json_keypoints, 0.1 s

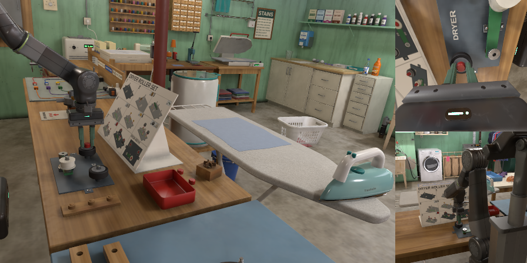R 428 26 62, 0 0 -100, -100 1 0, 22. Base. Camera 243 -1029 501, 49 81 -34, 87 -49 9
{"arm": {"points": [427.9, 26.0, 181.8, 449.2, 25.8, 61.8, 407.2, 26.3, 61.7]}, "base": [0.0, 0.0, 0.000]}

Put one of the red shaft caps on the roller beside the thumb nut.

{"arm": {"points": [428.1, 26.1, 174.8, 438.1, 26.0, 54.8, 418.1, 26.3, 54.8]}, "base": [0.0, 0.2, 0.000]}
